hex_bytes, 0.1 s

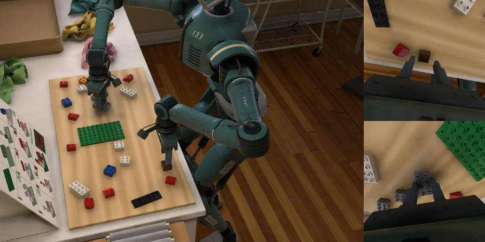R -276 1190 1466, 0 100 1, -31 1 -95, 31. L -21 1167 1166, 0 100 0, -26 0 96, 46. Base. Camera 2035, 2 66 75, 100 -3 0

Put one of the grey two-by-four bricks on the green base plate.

82F8377707FC7FE874D73800800800800800800961800800800
